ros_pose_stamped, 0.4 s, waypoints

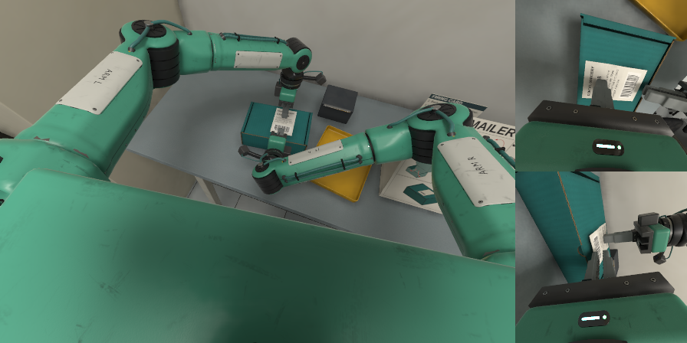R 562 32 101, 95 -3 -31, 31 -1 95, 8. L 659 30 90, -14 0 -99, -99 2 14, 0. Base. Camera 116 14 687, 44 10 -89, 21 -98 0
right_pose: {position: {x: 0.5615, y: 0.0316, z: 0.1007}, orientation: {x: 0.580, y: 0.563, z: 0.410, w: 0.423}}
right_gripper: {position: 0.0080}
left_pose: {position: {x: 0.6588, y: 0.0304, z: 0.0896}, orientation: {x: 0.697, y: -0.713, z: -0.049, w: 0.048}}
left_gripper: {position: 0.0000}
base: {forward: 0.0000, left: 0.0000, turn_left: 0.000}

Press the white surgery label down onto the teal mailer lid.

right_pose: {position: {x: 0.5741, y: 0.0309, z: 0.1179}, orientation: {x: 0.602, y: 0.578, z: 0.382, w: 0.397}}
right_gripper: {position: 0.0000}
left_pose: {position: {x: 0.6587, y: 0.0304, z: 0.0837}, orientation: {x: 0.697, y: -0.714, z: -0.050, w: 0.049}}
base: {forward: 0.0000, left: -0.0001, turn_left: 0.000}
